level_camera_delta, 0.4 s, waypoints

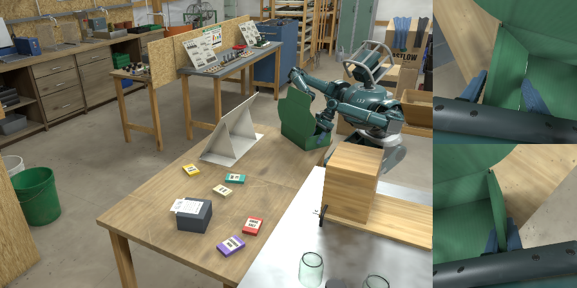R 413 863 1852, -48 86 -19, -38 0 93, 9. L 500 848 1652, -45 88 -16, -37 -2 93, 62. Base. Camera 1696, -2 46 89, 100 4 0

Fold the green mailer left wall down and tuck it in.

R500504499500500499491 L500501499499499500499 B500500500
